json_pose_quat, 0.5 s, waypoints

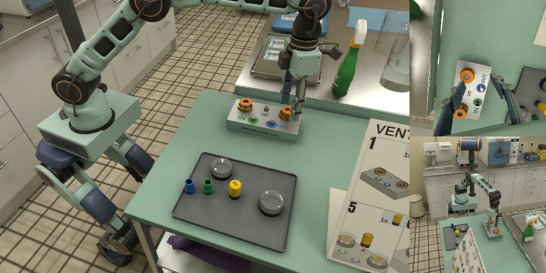R 620 205 965, 1 0 -100, 54 -84 1, 70. Base. Camera 691 -461 1452, -34 64 -69, 90 44 -3
{"arm": {"position": [0.620, 0.205, 0.965], "rotation": [0.002, 0.960, 0.280, 0.004], "gripper": 0.070}, "base": [0.000, 0.000, 0.000]}

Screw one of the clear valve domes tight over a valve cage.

{"arm": {"position": [0.648, 0.006, 0.957], "rotation": [0.003, 0.951, 0.308, -0.001]}}
